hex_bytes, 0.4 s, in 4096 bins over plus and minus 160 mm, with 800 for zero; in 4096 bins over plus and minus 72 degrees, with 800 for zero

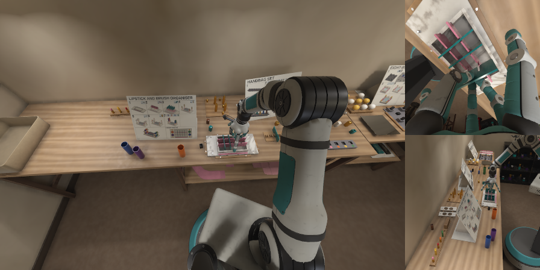R 211 763 499, 1 100 -1, 100 0 6, 2, tips 0 -8 146, 92 -30 144, 7 7 148, -6 7 148, -100 -33 140. Base. Camera 1676, 0 83 55, 100 0 0

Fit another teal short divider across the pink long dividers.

7F37F98288067F17F2FFF800800800800800800800800800800800800800800800800800800
